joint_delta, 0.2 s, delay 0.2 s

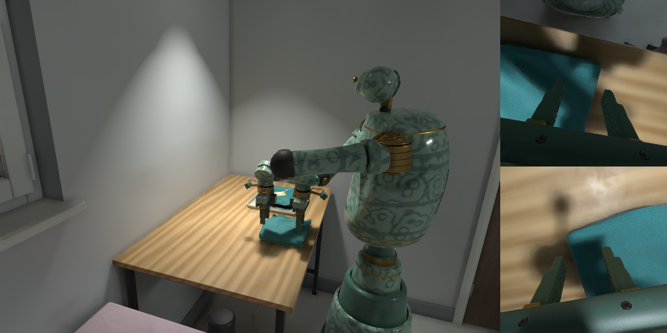R joints 45 -13 -40 69 144 138 -4, 474 33 98, -1 -2 -100, -9 -100 2, 47. L joints 91 17 -116 116 94 -79 121, 324 42 100, 1 -1 -100, 10 100 -1, 48. Torso joints 365. Base. Camera 228 1219 704, 24 -92 -30, -97 -26 2

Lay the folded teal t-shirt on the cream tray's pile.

R486442544409507386544500 L469532478492453515475500 B500500500
